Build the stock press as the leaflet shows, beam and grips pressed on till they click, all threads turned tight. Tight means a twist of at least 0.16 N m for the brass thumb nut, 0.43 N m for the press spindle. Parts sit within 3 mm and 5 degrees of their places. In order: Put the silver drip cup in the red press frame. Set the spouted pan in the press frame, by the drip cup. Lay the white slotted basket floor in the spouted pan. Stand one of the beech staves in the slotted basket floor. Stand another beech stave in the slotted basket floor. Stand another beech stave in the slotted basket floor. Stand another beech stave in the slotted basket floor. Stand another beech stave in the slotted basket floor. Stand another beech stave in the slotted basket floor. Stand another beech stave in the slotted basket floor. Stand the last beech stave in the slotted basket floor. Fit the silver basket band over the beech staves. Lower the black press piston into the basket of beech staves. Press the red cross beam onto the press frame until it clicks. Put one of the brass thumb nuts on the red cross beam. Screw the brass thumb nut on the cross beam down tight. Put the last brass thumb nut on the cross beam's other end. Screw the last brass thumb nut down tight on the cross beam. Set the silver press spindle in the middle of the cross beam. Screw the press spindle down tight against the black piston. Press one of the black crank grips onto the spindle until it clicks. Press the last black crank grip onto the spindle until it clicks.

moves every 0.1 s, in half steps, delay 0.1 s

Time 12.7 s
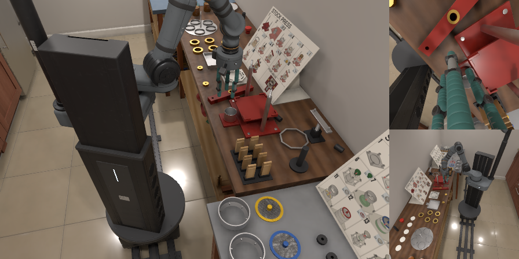C546 R533688490500600500592500540044e498571471

R477504606502472501500
R479506607502472501500
R479508607502472501500
R477510609501472498500
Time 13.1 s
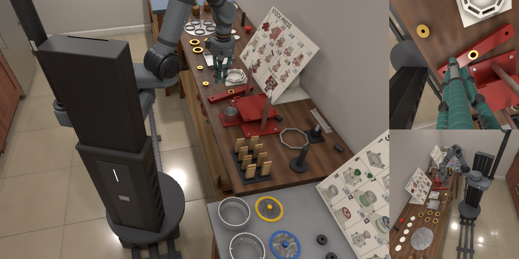C546 R528689513499600499581501559022e498573486

R476510607501472498500
R477510606503472500500
R479512607503472500500
R479514607503472500500
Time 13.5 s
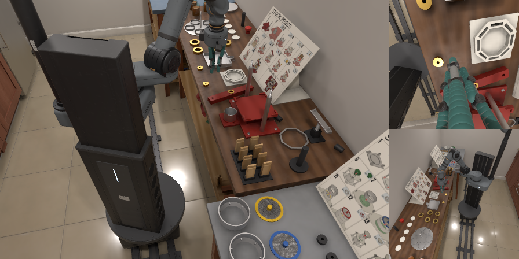C546 R522691537500600499567501574022e497577503

R479514607500472500500
R479514607501472498500
R479516607503472500500
R479520600503474500500
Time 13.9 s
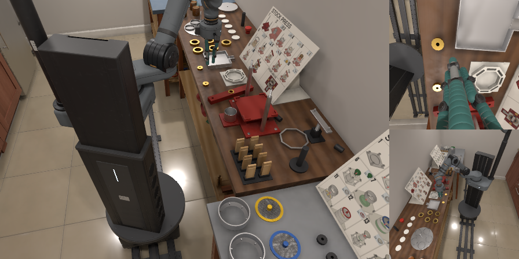C546 R518694560500600499550501587022e495585520

R481522588501476498500
R487524565501484498500
R493522536503492500500
R500516513503496500500
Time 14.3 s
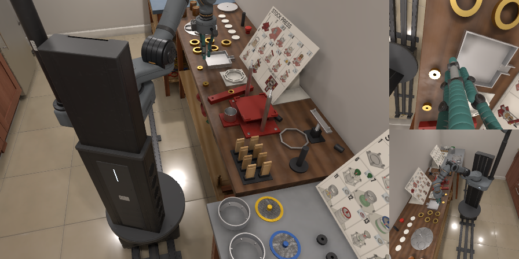C546 R513699579500600499534501594022e493594534

hold
R499502502
hold
hold
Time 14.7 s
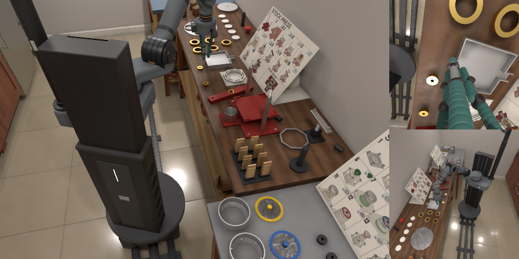C546 R513701581500600500533500595022e493595535

R501512498
R500524500
R500530500
R500528500
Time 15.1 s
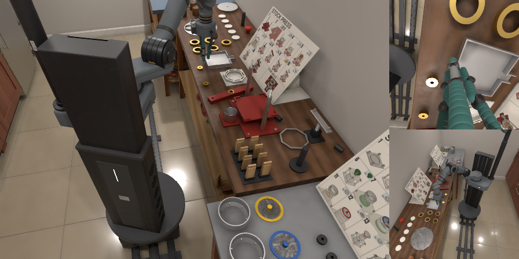C546 R513704581500600500533500595022e493597536

R500518500
hold
hold
R502498501500500500478
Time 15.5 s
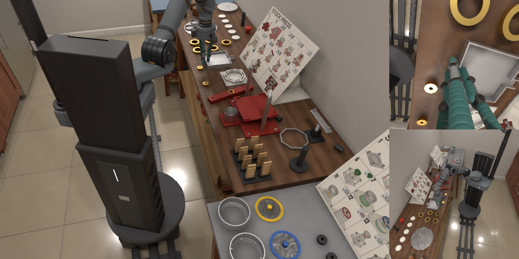C546 R513708581500600500533500595022e494599537

hold
R500500500
hold
hold
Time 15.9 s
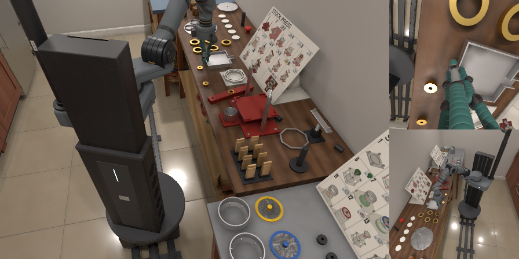C546 R513707581500600500533500595009e494599537

hold
hold
hold
R500498500
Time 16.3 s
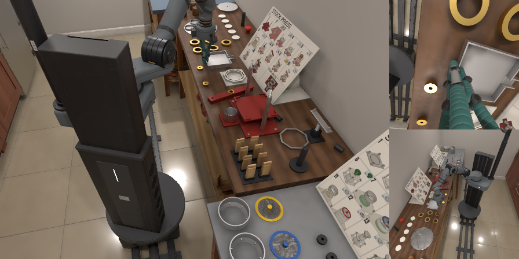C546 R513707581500600500533500595008e494599537

R500486500
R500470500
R502440501e492474478
R500412500
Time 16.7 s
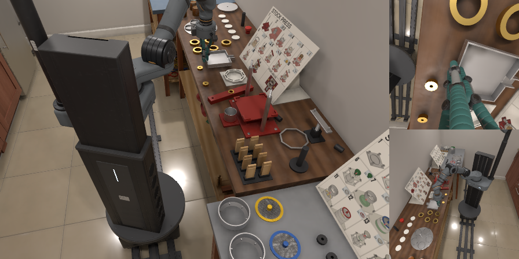C546 R513705581499600500533500594008e494597537

R501394498
R500388500
R500388500
R500388500
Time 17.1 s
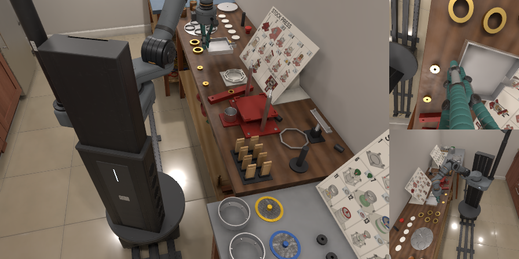C546 R513684581499600500533500594008e491589531

R500388500
R500388500
R500394500
R502404501
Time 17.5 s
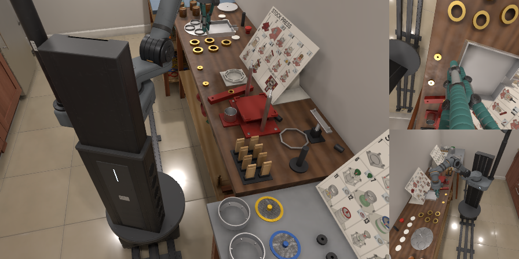C546 R513660580499600500533500594008e487583528

R502430501
R500458500
R500480500
hold
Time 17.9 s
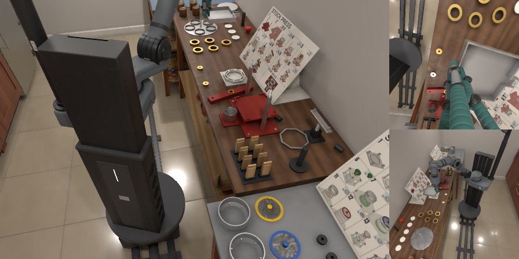C546 R513644580499600500533500594008e486583530

hold
hold
hold
B498499494
B496498483
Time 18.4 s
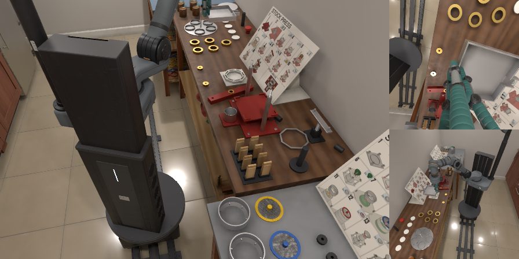C546 R513644580499600500533500594008e486583530

B493497469
B490496458
B488494447
B486492438
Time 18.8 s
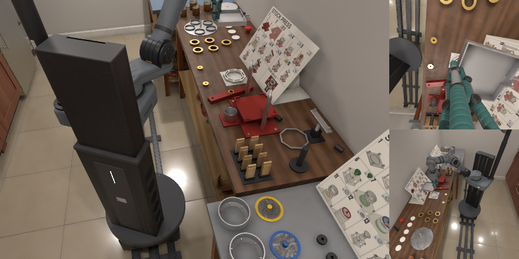C546 R527644568499600500542500591008e493583522

B485491432
B484490427
R500498500500500497500 B485488424
B485487422
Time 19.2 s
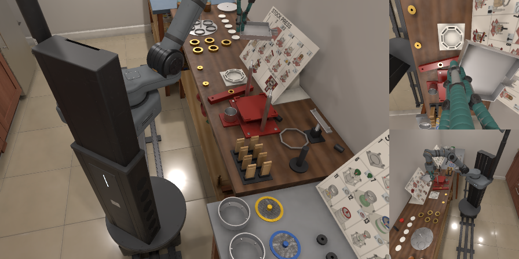C546 R552644537499600500560500580008e509583501

B485487424
B487486428
R497496500500500497500 B490487433
R500498500 B492488441
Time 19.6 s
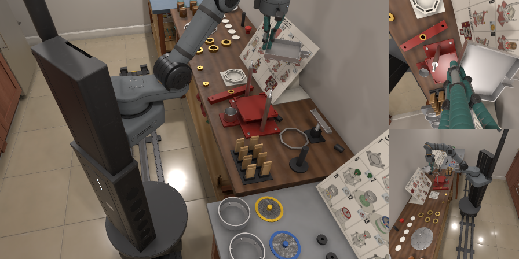C546 R573644500500600500576500564008e523583474

B493490450
B494492461
B497494473
B499497486
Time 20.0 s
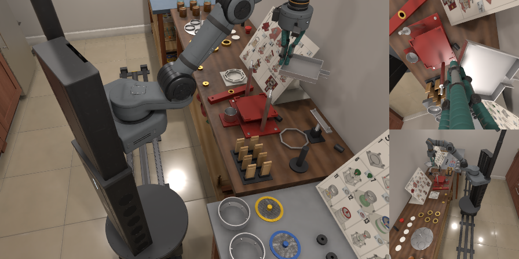C546 R583644474500600501585500553008e529583454

hold
hold
hold
R501498498
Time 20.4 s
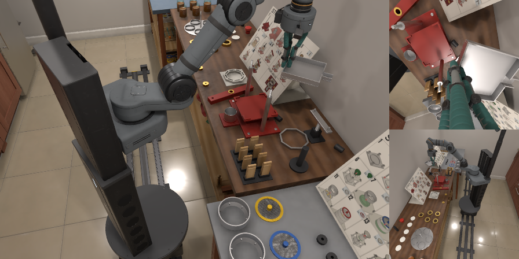C546 R583644473500600500585500552008e530583451

hold
hold
hold
R499496502498512499500
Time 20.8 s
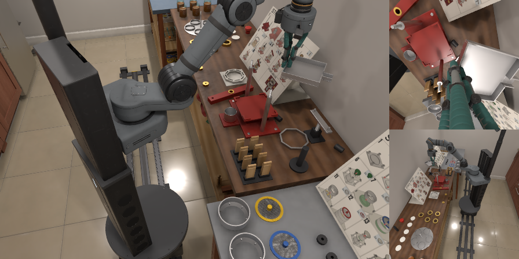C546 R584644472500600500585500552008e530583451

R499492502498524499500
R499490502500532500500
R499488502501536498500
R497488503500536497500
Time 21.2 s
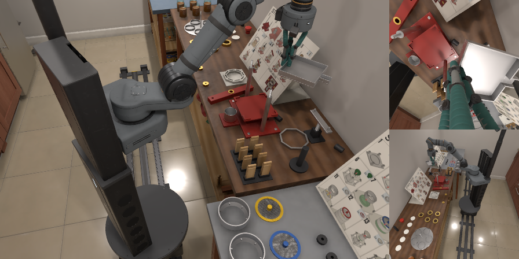C546 R583643473500600500594500535008e530583451

R496488502498536499500
R496488502500538500500
R499490502500538500500
R499490502498538499500
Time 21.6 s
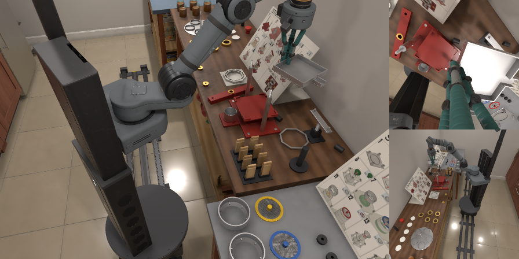C546 R583640473500600500600500507008e530582452

R497488503498536499500
R496488505498536499500
R497488503498538499500
R497490503500538500500
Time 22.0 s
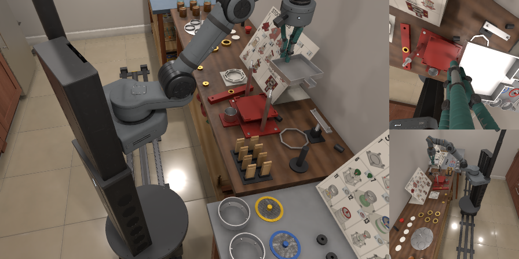C546 R582638474500600500598500479008e530582453

R496490502500536500500
R497490500498536499500
R497488503498538499500
R497488503499538502500
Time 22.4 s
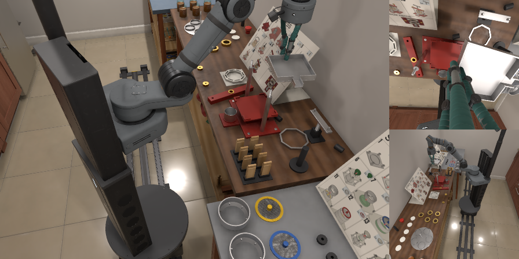C546 R582636474501600500588500452008e529582454

R496490502499538502500
R496492502498536499500
R496492502498536499500
R496494502500538500500
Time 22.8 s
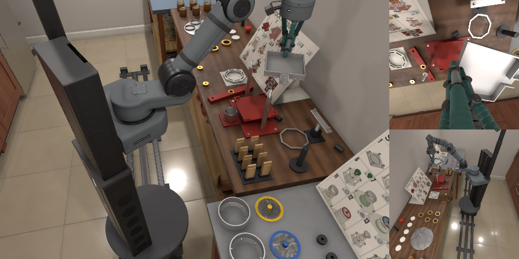C546 R581634475500600500571500429008e530582456

R497498503499538502500
R497502503497538500500
R496504502497536500500
R494508501500536500500
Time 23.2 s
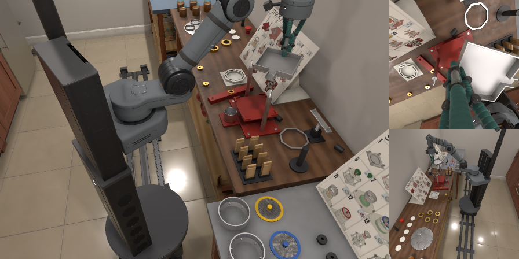C546 R581634476500600500547500412008e530583457

R496512502500538500500
R496518502500538500500
R496522502499538502500e489492494
R496530502497538500500e489492494
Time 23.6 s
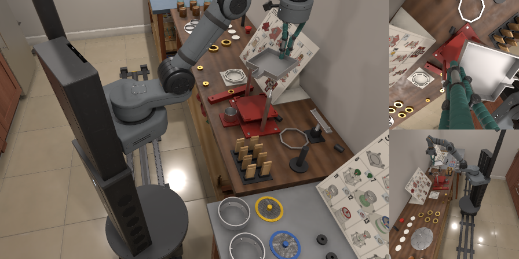C546 R580638476500600500521500402008e527581457

R497540500500536500500e487492497
R495554503500536500500
R495566503499538502500
R495584503499534502500
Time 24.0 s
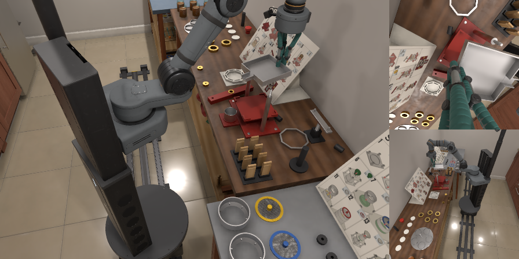C546 R580648477500600500493500400008e525579456

R497600500500530500500
R497608500500522500500
R497608500499516502500
R497602500499510502500
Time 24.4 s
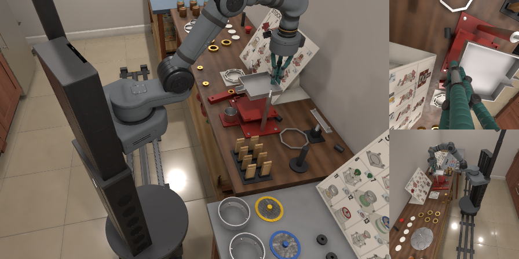C546 R579670477500600500473500404008e525579458

R500590500
R500564500
R498540499
R498516499500500500500
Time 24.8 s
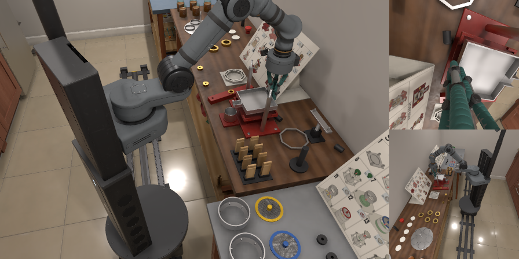C546 R579687477500600499470500405008e530584460

hold
hold
R500498500500500503500
R500498500
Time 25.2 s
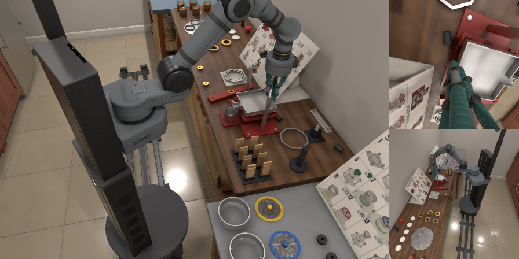C546 R579689477501600500470500405008e531585460

hold
hold
R498502499501502506500
R500504497499502510500
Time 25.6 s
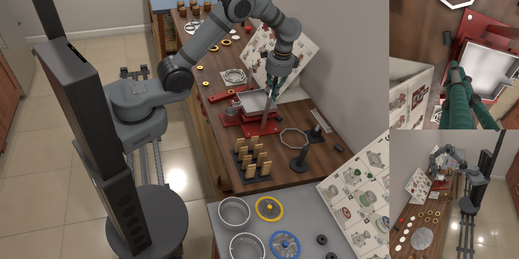C546 R579689477500600500470500405008e531585460

R500506497
R498506499
hold
hold
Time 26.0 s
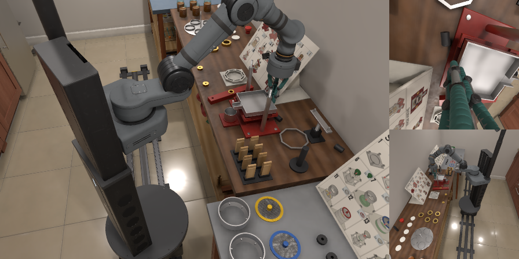C546 R579690477496600500469499405008e534587460

hold
hold
R500500500
R500502500
R500504500
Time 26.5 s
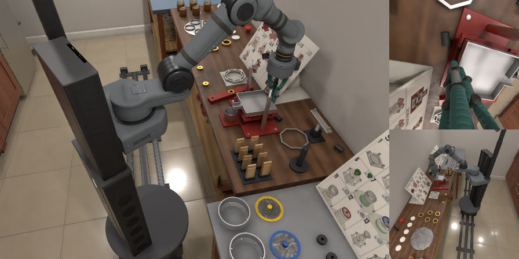C546 R579690477496600500469499405008e534587460

R500506500
R499510502
R499512502
R498508499
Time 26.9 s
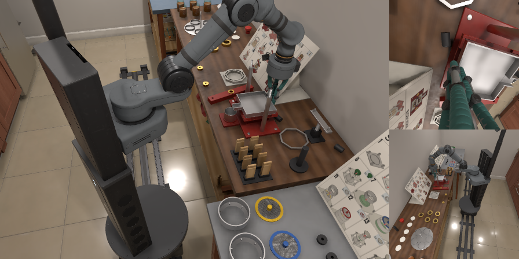C546 R579692477496600500469499405008e534588461

hold
hold
R498506499499500502512
R498502499
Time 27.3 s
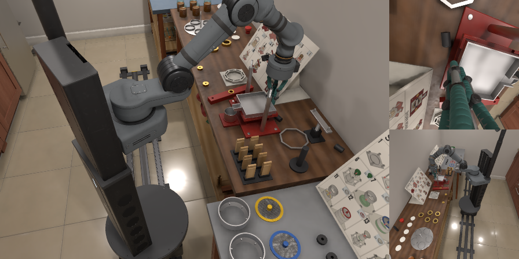C546 R579692477497600500469499405008e535588461

R498492499
R500476500
R501464508
R499460523500496500500
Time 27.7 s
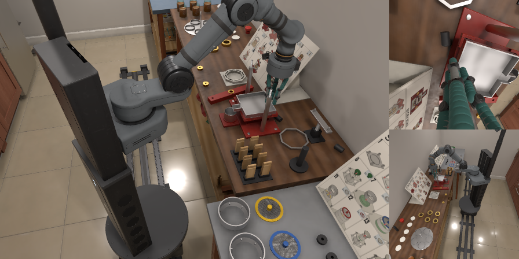C546 R579689477496600499469498405020e534587461

R496472551500490500500
R494488579501484498540
R491504599501480498540
R484510604501480498540
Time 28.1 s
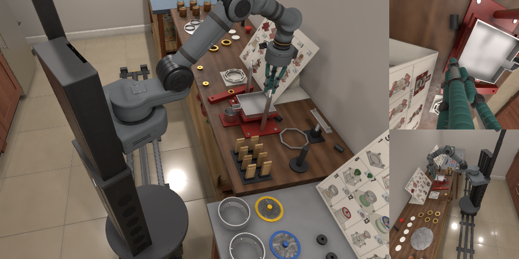C546 R578684489497600500477499403022e532587466

R474512603501478498540
R462512599501478498540
R453514597501478498540
R449512593501478498540
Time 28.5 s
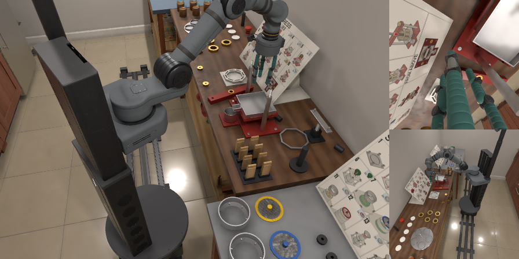C546 R572687511498600500493499400055e529591479

R443514590501478498540
R443514588501478498540
R441520586501480498540
R442530582501480498534
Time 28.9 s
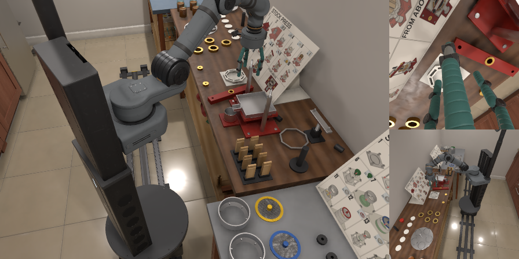C546 R560690531499600500510500400091e523593492

R450542570501482498500
R462550555501486498500
R479544532
R493532512
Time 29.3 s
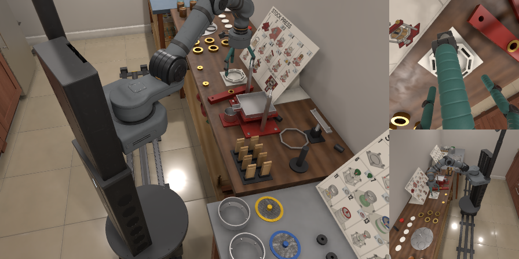C546 R550700545500600499521499402120e517599503

R500516500
hold
hold
hold
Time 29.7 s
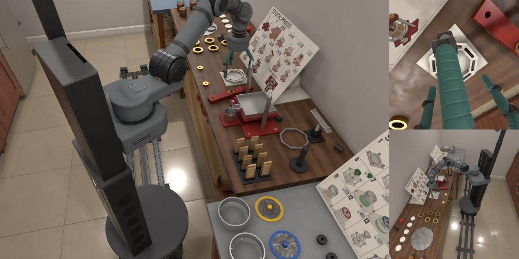C546 R549703545500600500521500402120e517601505

R501512498
R501524498
R501528498
R503524500
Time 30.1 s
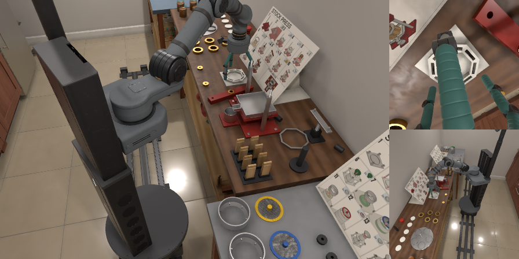C546 R549706545500600500521500402120e518602505

R500516500
R500506500
hold
hold
R500500500500498500481
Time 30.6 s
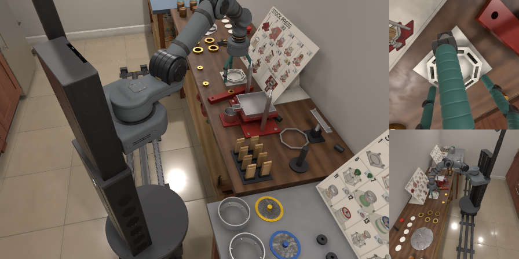C546 R550709545500600500521500402120e519604506

hold
hold
hold
hold
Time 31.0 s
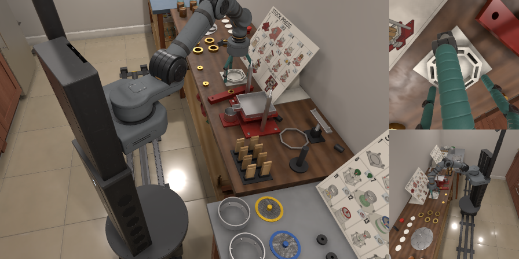C546 R550709545500600500522500402120e519604506

hold
hold
hold
hold
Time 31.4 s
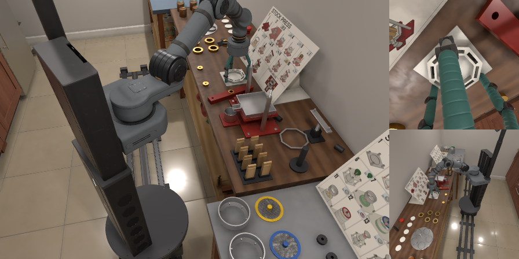C546 R550709545500600500522500402107e519604506

hold
R500498500500500500492
R500486500
R500470500
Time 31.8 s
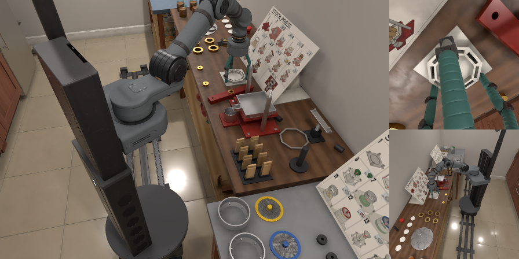C546 R550708545500600500522500402106e519604506

R500444497
R501420496500498500500
R501402490500494500500
R503394484500492500500
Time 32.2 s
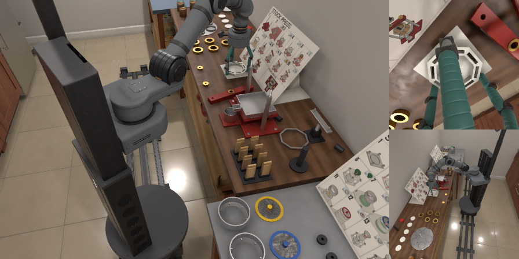C546 R550695544500600501523500403106e516598503

R505392478499488502500
R506394471499482502500
R508398462499476502500
R508404452499472502500
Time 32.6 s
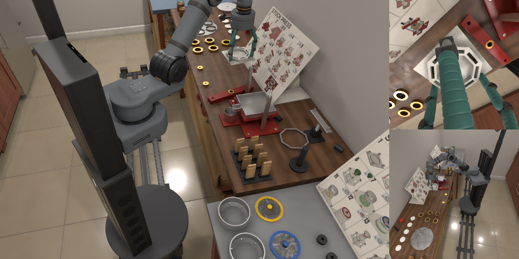C546 R551672539500600501534501406106e513588496

R510416444499466502500
R513428441497464500500
R511442439497464500500
R511452439500462500500
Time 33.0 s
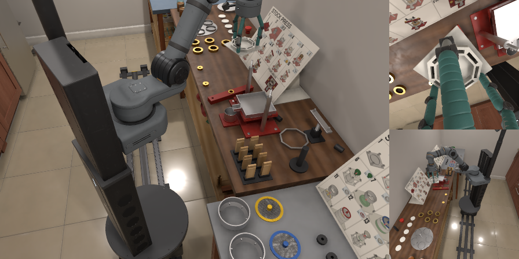C546 R553654527500600501556500417106e512581486

R513462438500462500500
R511470436499462502500
R510478441497462500500
R510482441497462500500
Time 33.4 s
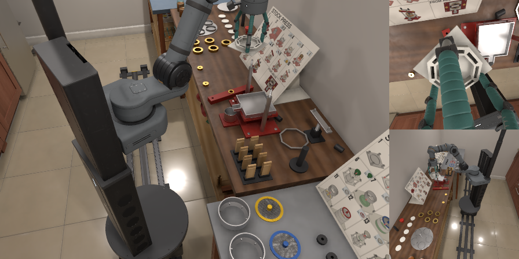C546 R555647514500600501578501437106e511576476

R511484439499464502500
R511486439500464500500
R511490439500464500500
R510494441500462500500
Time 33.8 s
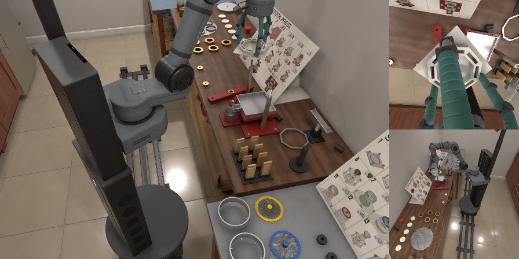C546 R558643501500600501592500461106e511573467

R511498439499462502500
R511502439499462502500
R511508439500464500500
R510514441500464500500
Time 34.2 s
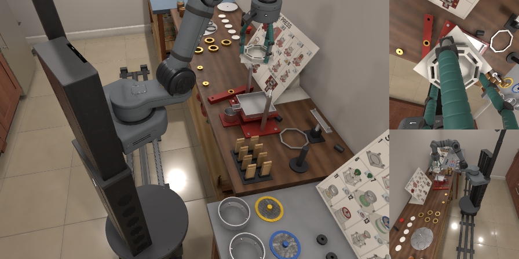C546 R560643488499600501599501489106e511572458

R510530441498464499500
R510550444498464499500
R507574457500472500500
R505594473500484500500
